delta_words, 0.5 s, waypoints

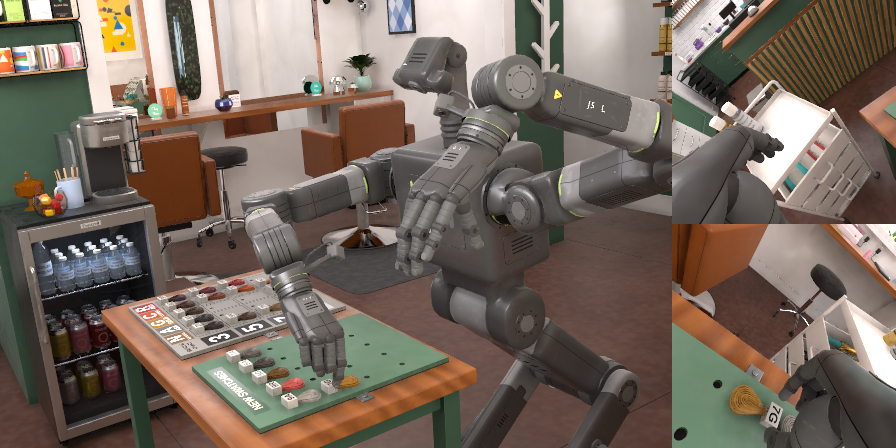R -57 540 1092, 0 100 0, 53 0 -85, 19, tips 15 23 124, 15 70 126, 7 44 74, -10 40 66, -22 39 59. L 110 282 889, 0 100 0, 85 0 53, 96, tips 15 12 123, 21 -106 124, 4 -106 125, -13 -107 122, -28 -104 102. Base. Camera 1430, -2 26 97, 100 8 0

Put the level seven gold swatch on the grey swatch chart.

R down 13 close 19t501513498i501485498m500500499r500500499l501500499 L right 0 tipaway 0
